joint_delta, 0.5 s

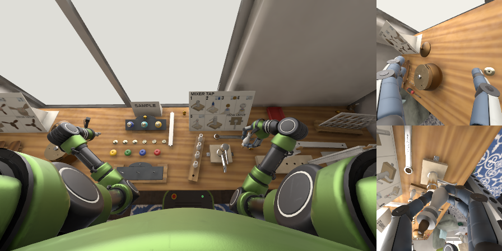R joints 33 -4 132 43 -107 153, 414 -302 247, -13 26 -96, -93 -36 2, 20, tips 0 -18 145, 12 19 146, -12 19 146. L joints 48 4 115 18 -100 33, 482 590 225, 46 63 -63, 7 -73 -68, 126, tips 0 75 145, 12 -74 147, -12 -74 147. Torso joints 701. Base. Head 0 60. Camera 150 1 910, 47 0 -88, 0 -100 0

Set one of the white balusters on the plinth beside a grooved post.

R699567419497620484485t500507498i500493498m500494498 L500500500500500500500 B500500500
